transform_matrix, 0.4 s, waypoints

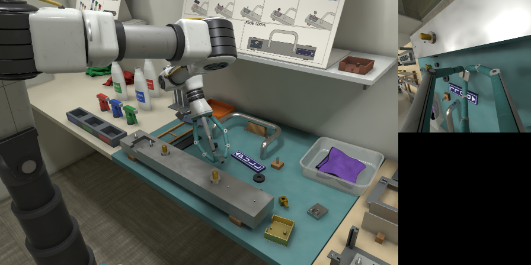R 498 -208 48, -22 -54 -81, 61 57 -55, 24, tips 0 -9 200, 9 4 201, -31 19 200. Base. Camera -146 -763 672, 61 59 -52, 66 -75 -8
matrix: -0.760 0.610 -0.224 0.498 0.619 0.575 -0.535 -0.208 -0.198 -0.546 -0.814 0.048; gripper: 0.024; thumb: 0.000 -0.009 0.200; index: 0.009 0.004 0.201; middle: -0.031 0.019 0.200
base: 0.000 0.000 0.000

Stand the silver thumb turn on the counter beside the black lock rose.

matrix: -0.751 0.658 -0.055 0.513 0.660 0.751 -0.026 -0.293 0.024 -0.056 -0.998 0.052; gripper: 0.009; index: 0.003 0.005 0.199; middle: -0.025 0.016 0.199
